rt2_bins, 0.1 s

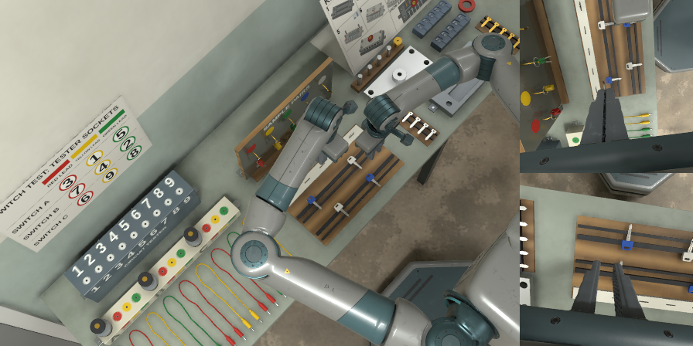R 532 -111 104, -1 0 -100, 1 100 0, 20. L 584 56 276, 1 0 -100, -100 0 -1, 1. Base. Camera 185 508 1813, 30 -19 -94, -71 -70 -8

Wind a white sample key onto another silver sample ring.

0 131 132 123 128 128 128 215 126 133 134 128 128 128 255 128 128 128
